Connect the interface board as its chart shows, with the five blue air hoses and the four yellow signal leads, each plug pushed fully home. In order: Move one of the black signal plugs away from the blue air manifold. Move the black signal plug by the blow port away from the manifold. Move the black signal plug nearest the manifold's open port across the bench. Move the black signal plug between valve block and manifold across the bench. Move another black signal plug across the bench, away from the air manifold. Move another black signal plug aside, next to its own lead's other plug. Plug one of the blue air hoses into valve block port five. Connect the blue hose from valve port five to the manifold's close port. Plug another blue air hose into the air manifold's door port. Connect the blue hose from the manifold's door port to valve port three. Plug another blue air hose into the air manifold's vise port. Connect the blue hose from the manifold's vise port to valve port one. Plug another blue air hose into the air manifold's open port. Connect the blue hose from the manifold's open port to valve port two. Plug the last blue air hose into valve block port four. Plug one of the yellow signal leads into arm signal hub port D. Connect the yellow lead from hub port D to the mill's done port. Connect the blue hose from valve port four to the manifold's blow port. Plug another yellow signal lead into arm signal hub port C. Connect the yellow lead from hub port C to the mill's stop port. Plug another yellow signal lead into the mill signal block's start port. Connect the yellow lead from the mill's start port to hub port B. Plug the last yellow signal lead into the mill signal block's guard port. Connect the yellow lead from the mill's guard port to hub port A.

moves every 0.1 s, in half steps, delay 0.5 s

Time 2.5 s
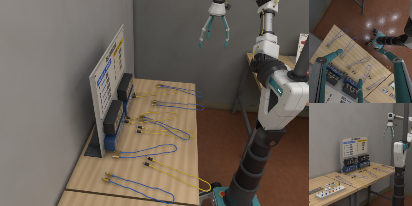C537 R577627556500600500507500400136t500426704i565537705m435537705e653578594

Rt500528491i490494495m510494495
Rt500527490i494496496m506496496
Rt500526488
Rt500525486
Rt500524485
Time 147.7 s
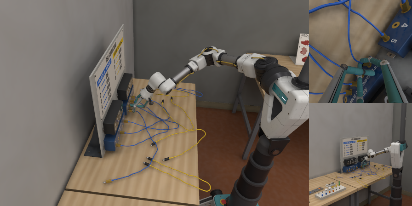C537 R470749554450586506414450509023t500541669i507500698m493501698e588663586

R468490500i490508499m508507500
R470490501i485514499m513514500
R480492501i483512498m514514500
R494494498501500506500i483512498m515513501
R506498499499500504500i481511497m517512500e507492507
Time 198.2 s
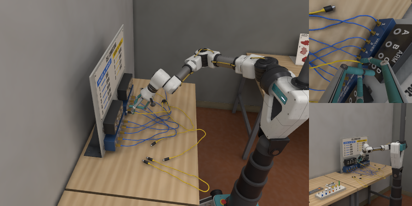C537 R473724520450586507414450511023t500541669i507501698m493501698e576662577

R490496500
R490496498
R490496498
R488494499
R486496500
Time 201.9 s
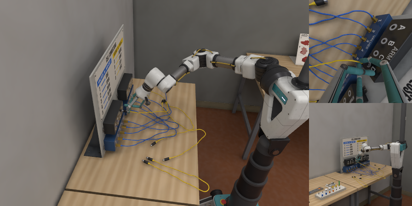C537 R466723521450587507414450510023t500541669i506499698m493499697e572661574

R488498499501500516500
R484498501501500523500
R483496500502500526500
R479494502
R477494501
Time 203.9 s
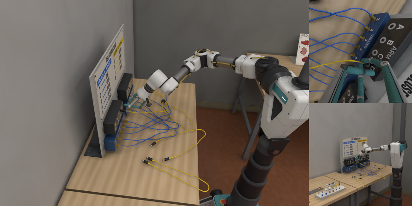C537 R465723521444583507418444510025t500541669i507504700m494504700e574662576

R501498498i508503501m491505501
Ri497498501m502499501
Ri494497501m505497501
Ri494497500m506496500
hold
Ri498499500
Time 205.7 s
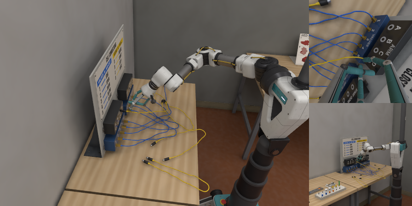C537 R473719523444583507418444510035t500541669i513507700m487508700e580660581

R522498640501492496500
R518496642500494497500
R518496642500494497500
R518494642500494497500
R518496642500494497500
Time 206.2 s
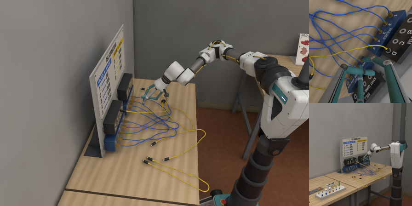C537 R489721540445583505417445508035t500541669i513507700m487508700e601655595

R518494642501494498500
R517496643501494498500
R520496643501492498500
R518498642500492497500
R519504640500492497500
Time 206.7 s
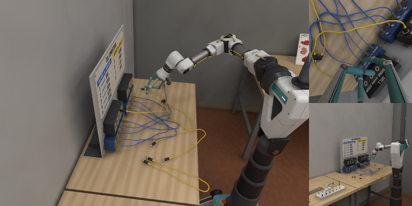C537 R493722572447585502415447503035t500541669i513507700m487508700e617647601

R516526631501494498500
R516552621501496498500
R512580606501496498500
R505596591
R484592569e431538484
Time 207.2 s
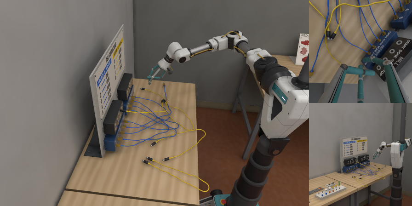C537 R497722600448586499414448499035t500541669i513507700m487508700e625643603

R460576547503500500500
R443550526
R445532513503500500500
R463516504
hold
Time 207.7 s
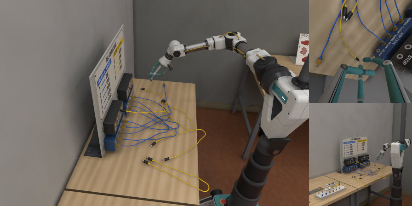C537 R499733624450586497414450496035t500541669i513507700m487508700e622645603

hold
hold
hold
hold
hold
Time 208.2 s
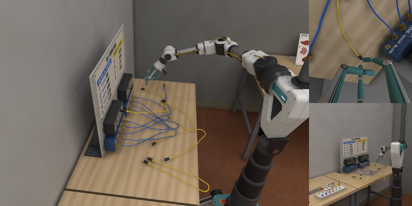C537 R490745631450587497413450495035t500541669i513507700m487508700e608652598

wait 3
R503510492500514500500
R502524490500526500500
R500536486500538500500
R498538486502542501500
R499542484502542501500
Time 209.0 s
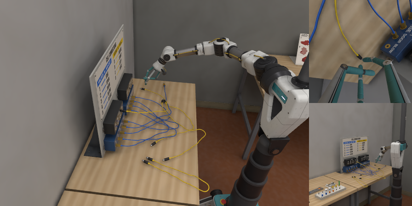C537 R489745631450587497414450495035t500541669i513507700m487508700e607653598

R498542486502538501500
R501540488499526502500
R500534493
R503522495
hold
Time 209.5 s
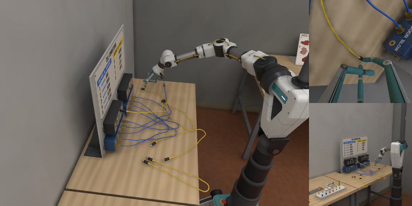C537 R489751631451587507414450512035t500541669i513507700m487508700e607654598

hold
hold
Ri487493496m511494498
Rm513492496
Ri490494497
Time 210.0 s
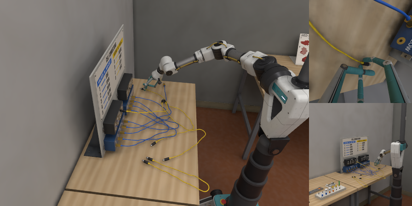C537 R488758630452587514417450524035t500541669i513507700m487508700e605658597

Ri487494496m515493494
Ri481493494m522491491
Ri478494493m525492489
Ri475496491m527494489
Ri472498488m528497488
R504500498i470500488m530500488
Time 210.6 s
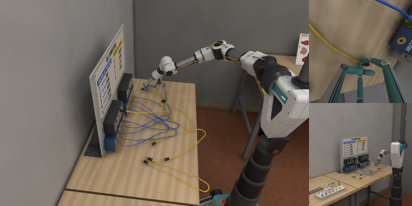C537 R488758630452587514417450524025t500541669i507503698m492503699e605658596

hold
hold
hold
hold
R512472496
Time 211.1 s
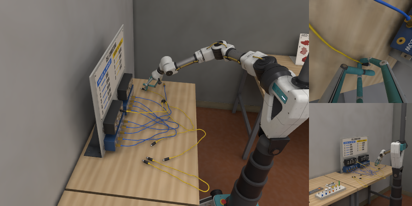C537 R488758630452586514417450524023t500541669i506500698m493501698e605658596

R521444498
R533408498
R542382495500498500500
R546366493500496500500
R548360490
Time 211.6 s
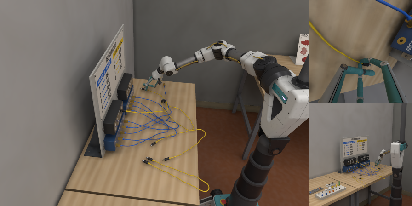C537 R488758630452587514417450524024t500541669i506502698m492503699e605658596

R546356486500496500500
R547356482
R542358471500496500500
R538368456
R522398423500494500500e530486506
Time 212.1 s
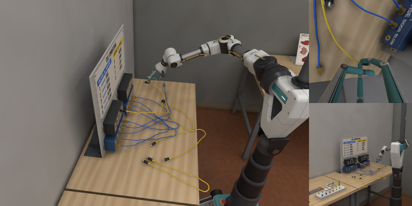C537 R495740630452586514417450524024t500541669i506502698m492503699e615650601

R508432391501492498500e510498502
R496464366500492497500
R488480356498492499500
R486488352498494499500
R484496352500492500500
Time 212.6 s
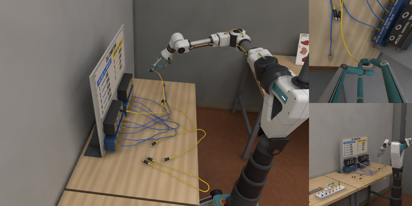C537 R503712625451586513417449522024t500541669i506502698m492503699e629640604

R475518361
R465542371500494500500
R456570389e429530487
R448586403497496500500
R433580429499496502500
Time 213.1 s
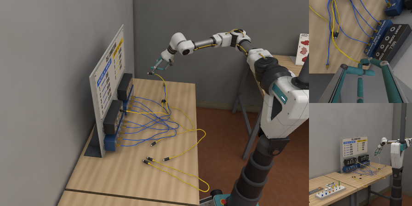C537 R501706599451587510415450518024t500541669i506502698m492503699e629641604

R421562452
R421538477
R431518491
R457506499
hold
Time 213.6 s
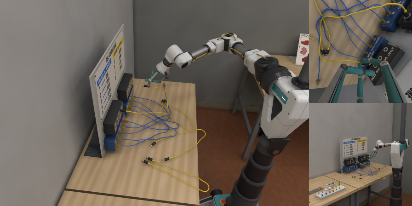C537 R493717576451587509414450515024t500541669i506502698m492503699e616646601

R496496499
R501496498
hold
hold
hold
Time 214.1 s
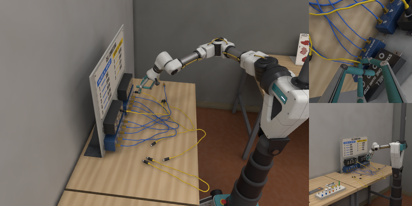C537 R479724572451587508414450514024t500541669i506502698m492503699e602652596

R494492498
R487488498500498500500
R480486498
R481488499
R483490500
R487492501
R488496499
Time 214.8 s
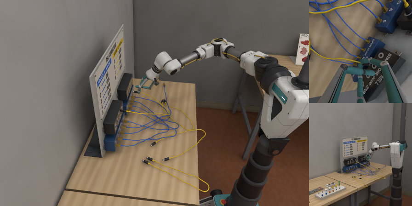C537 R478724572450586508415450514024t500541669i506502698m492503699e601652596

R491496499
R490498498
R491496499
R490496500
R490496500
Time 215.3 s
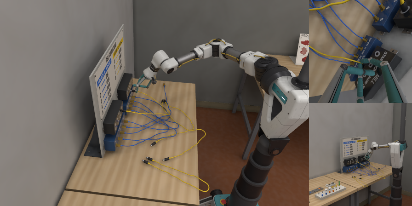C537 R474722572450587508414450513024t500541669i506502698m492503699e598653594

R491496499
hold
hold
hold
hold
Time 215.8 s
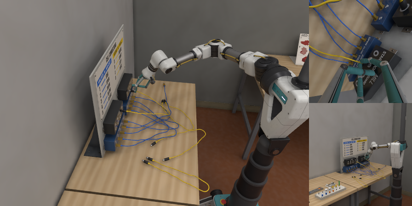C537 R473723572451587508414450513023t500541669i506502698m493503699e596653593

R494496498501498508500
R488496499503498517500
R486496500504500522500
R483494500503500524500
R481494499502500518500e511500505
R478492500
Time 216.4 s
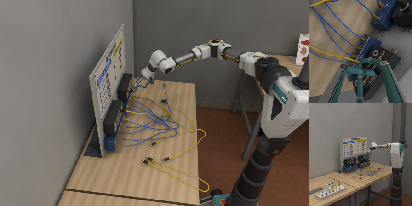C537 R472723573451587508414450513023t500541669i506501698m492502699e596653593

R478492500
R481492499i493507499m510506499
R497498498i488512498m517510497
R508498496i486514497m520510496
R515500496501500496500i484513497m523508495
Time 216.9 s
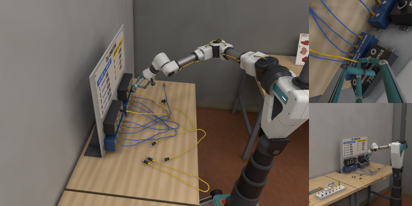C537 R470722573442581509420441512025t500541669i506496697m492496697e599654594

R517498493498500489500i480510496m527506493
R513496492498500489500i475507493m529504490
hold
R505496493
hold
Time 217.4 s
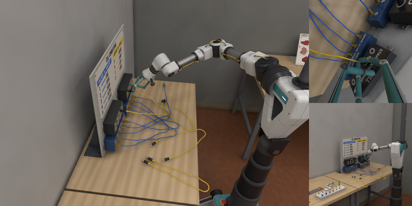C537 R469722573440580509421439512024t500541669i507497697m493497697e599654594

hold
Ri505503500m493504500
Ri508505500m487507500
Ri512506500m488507499
Rm486509500
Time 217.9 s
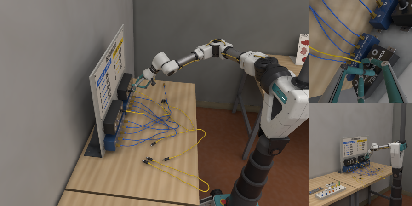C537 R471723573444583508418444513026t500541669i507506699m494506700e599653594

Ri501499500m500499500
Ri496497500m505495501
Ri495496500m508494500
Rm505496500
Rm502498500
hold
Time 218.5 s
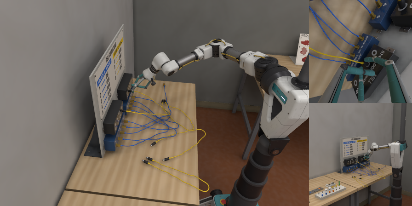C537 R471723572444583508418444512044t500541669i518512699m481514699e599653594

hold
R518478498
R538462502
R566462517500506500500
R590480536500512500500
R605502556500516497500
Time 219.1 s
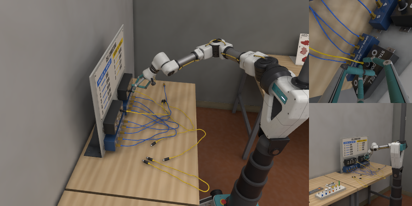C537 R471723572444583508418444512035t500541669i513508699m487508700e599653594

R608514565500520497500
R596516569500528497500
R578510566498536499500
R560506564498542499500
R549500566497544498500
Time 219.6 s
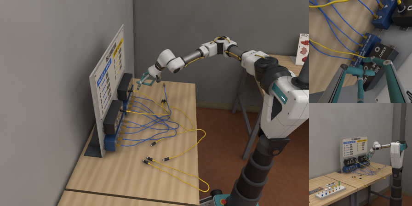C537 R481718576445583510419444515035t500541669i513508699m487508700e606650598

R545498565498546496500
R542496569500548497500
R541496567500548497500
R540496569500548497500
R540496572498546499500
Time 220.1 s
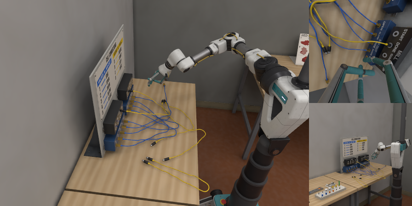C537 R498721590449583521423445533035t500541669i513508699m487508700e621646602

R540496572498546499500
R541496570500546497500
R541496570500548497500
R538500568500548497500
R538506568500546497500
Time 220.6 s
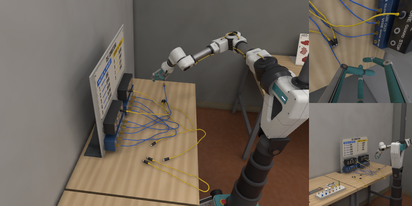C537 R507721605460585535437447557035t500541669i513508699m487508700e624644603

R544522570498542499500
R549540573498536499500
R555564575498530499500
R552580573500524500500
R540588562501518498500
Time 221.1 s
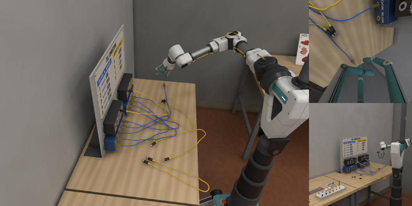C537 R514721619472586544456448573035t500541669i513508699m487508700e624644603

R521584551501514498500
R497566532
R483548517500504500500
R479526505
hold
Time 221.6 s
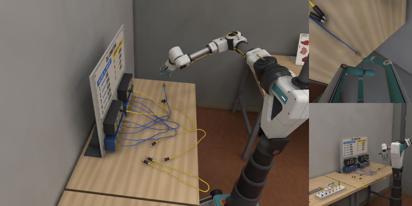C537 R524731634485587548474450583035t500541669i513508699m487508700e625644603

hold
hold
hold
R500518497500510500500e477510494
R498540496500518500500
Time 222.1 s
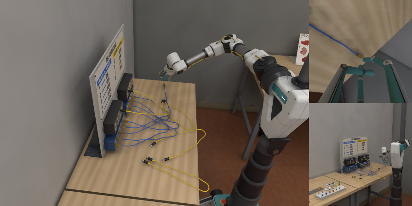C537 R524744642488587549479450584035t500541669i513508699m487508700e620649602

R495558494500526500500
R493564493500526500500
R496556495
R500544497502510501500
R502526497
hold
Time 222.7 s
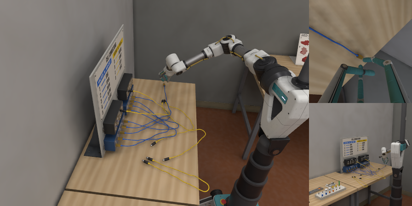C537 R524746642489587549481450585035t500541669i513508699m487508700e617650601

hold
hold
hold
Ri487492497m513492497
hold
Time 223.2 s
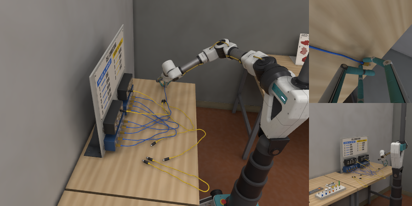C537 R523758641496587550493450586035t500541669i513508699m487508700e610656599

Ri490494497m512493496
Ri486494495m517491493
Ri480492492m523489489
Ri476492490m524490489
Ri474494488m525492488
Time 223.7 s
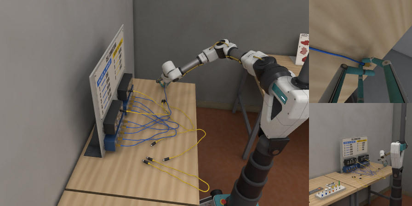C537 R523759641496586550493450586027t500541669i508504698m491505699e610656598

Ri472497488m527495488
Ri471500488m528497488
hold
hold
hold
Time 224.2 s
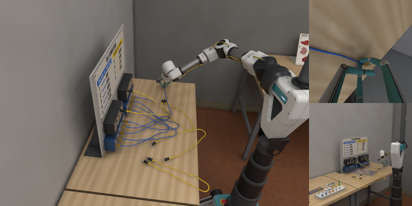C537 R523758641496586550493449586023t500541669i507500698m493500698e610656599

R503474495500494500500
R502446490500488500500
R500410483500482500500
R499386477500476500500
R493372475500468500500
R488370475500460500500
R480370476500456500500
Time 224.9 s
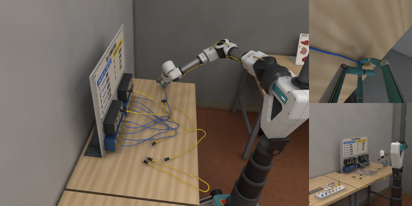C537 R523757641495586550492450586023t500541669i506501698m493501698e610656599

R477372477500454500500
R474374475500452500500
R472384471500452500500
R470406459500452500500
R469432449500454500500
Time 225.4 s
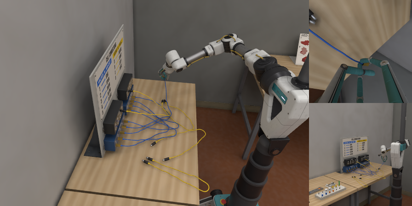C537 R521735637485586548475450583023t500541669i506501698m493501698e620648602

R467458438500452500500
R468478431500452500500
R467488426500452500500
R466492423500452500500
R466494420500452500500
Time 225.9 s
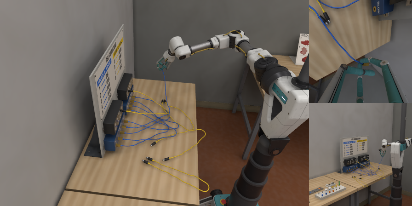C537 R514713631470586541449450570023t500541669i506501698m493501698e627642604

R467494421500452500500
R468498424498452499500
R468506431500454500500
R465532442500458500500
R465562456500462500500
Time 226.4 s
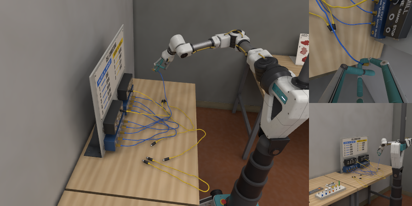C537 R506709616459586529429450550023t500541669i506501698m493501698e628641604

R466594472499468502500
R468616490499474502500
R474630502499480502500e460530491
R476630513500486500500e455530488
R473618515500490500500
